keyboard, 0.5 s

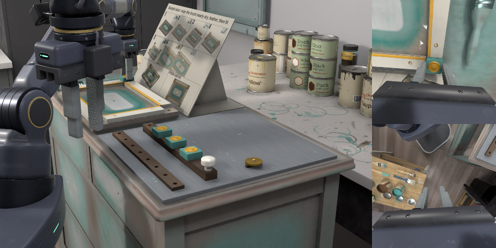R -141 243 658, -1 100 0, 62 1 78, 26. L -201 426 1635, 0 100 0, -46 0 89, 37. Base. Camera 480, 0 35 94, 100 1 0

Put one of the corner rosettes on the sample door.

L> f3 x10
